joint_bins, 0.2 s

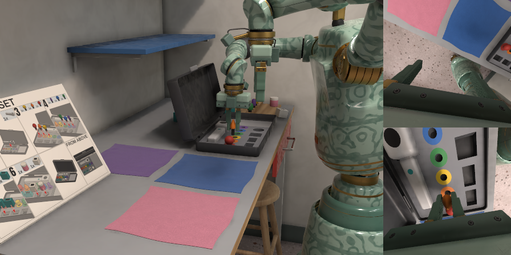R joints 105 8 -99 97 -119 98 -19, 450 28 75, -1 -1 -100, -98 21 0, 19. L joints 18 129 4 121 156 -93 54, 383 376 267, 0 0 -100, 0 -100 0, 110. Torso joints 222. Base. Camera 438 1433 469, 11 -96 -27, -99 -11 -1

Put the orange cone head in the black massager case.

127 125 127 125 128 127 128 25 128 128 128 128 128 128 128 255 128 128 128 128
